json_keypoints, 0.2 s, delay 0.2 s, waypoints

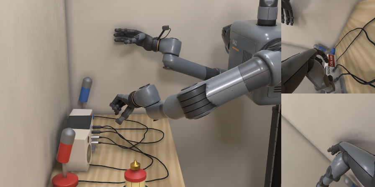R 495 -430 392, 97 24 3, 23 -96 16, 96, tips 17 -13 122, 29 106 124, 6 107 125, -18 107 121. L 551 -223 107, 60 -15 -78, -7 97 -24, 26, tips 17 -17 109, 27 -76 110, 6 -44 75, -13 -41 67. Camera 693 1315 735, -15 -93 -32, -99 16 0
{"right": {"points": [378.4, -459.2, 387.8, 481.2, -374.6, 382.5, 508.3, -485.8, 401.3], "thumb": [16.8, -12.7, 121.9], "index": [29.1, 105.9, 123.5], "middle": [5.6, 107.0, 124.6], "ring": [-18.0, 106.8, 121.1]}, "left": {"points": [478.8, -204.9, 200.9, 549.6, -200.3, 101.5, 553.1, -244.8, 112.5], "thumb": [17.0, -17.4, 109.4], "index": [26.6, -75.6, 109.7], "middle": [5.6, -44.2, 74.8], "ring": [-13.1, -40.6, 66.7]}}

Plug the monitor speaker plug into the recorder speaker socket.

{"right": {"points": [377.9, -459.1, 388.3, 480.8, -374.5, 382.9, 507.8, -485.8, 401.8]}, "left": {"points": [417.9, -197.5, 250.5, 483.6, -189.0, 147.2, 488.1, -239.2, 158.8], "thumb": [17.1, -13.7, 110.2], "index": [26.8, -78.7, 110.6], "middle": [5.6, -43.8, 74.8], "ring": [-13.5, -40.5, 66.8]}}
